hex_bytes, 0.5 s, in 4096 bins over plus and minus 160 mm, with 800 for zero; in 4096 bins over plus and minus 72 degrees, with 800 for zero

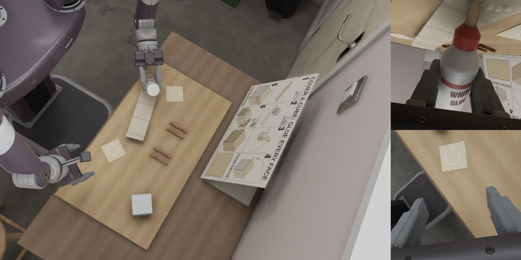R -176 999 234, 31 88 35, 53 15 -83, 80. L 19 1058 519, 16 44 -88, 99 -2 17, 41. Base. Camera 1136, 15 93 33, 99 -16 0

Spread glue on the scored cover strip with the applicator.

8057FE8028008008002587EA96A844800800800AC4800800800
